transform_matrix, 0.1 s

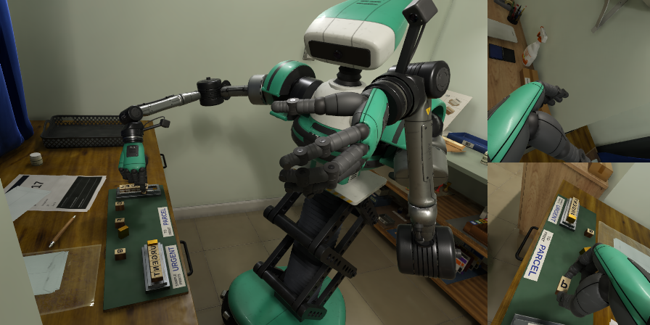R 506 -335 844, -16 1 -99, 50 87 -7, 11, tips 15 28 124, 15 64 125, 7 45 63, -10 42 56, -22 42 51. L 569 236 1246, 72 -64 -26, -59 -77 25, 96, tips 15 12 123, 21 -106 124, 4 -106 125, -13 -107 122, -28 -104 102. Base. Camera 825 443 1364, -62 -65 -45, -76 64 12
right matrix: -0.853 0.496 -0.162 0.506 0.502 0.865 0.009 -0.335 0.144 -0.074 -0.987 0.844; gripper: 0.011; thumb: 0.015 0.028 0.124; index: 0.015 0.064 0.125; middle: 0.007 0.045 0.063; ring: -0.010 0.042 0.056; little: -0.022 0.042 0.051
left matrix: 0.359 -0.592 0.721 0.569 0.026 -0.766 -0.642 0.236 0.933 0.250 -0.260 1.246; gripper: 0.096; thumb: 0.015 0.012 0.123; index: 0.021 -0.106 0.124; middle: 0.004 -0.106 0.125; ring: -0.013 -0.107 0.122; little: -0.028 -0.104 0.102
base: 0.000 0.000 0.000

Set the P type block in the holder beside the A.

right matrix: -0.862 0.396 -0.316 0.475 0.426 0.904 -0.028 -0.377 0.275 -0.159 -0.948 0.836; gripper: 0.000; thumb: 0.016 0.043 0.120; index: 0.017 0.050 0.121; ring: -0.010 0.041 0.057
left matrix: 0.360 -0.591 0.722 0.569 0.026 -0.767 -0.641 0.236 0.933 0.250 -0.260 1.246
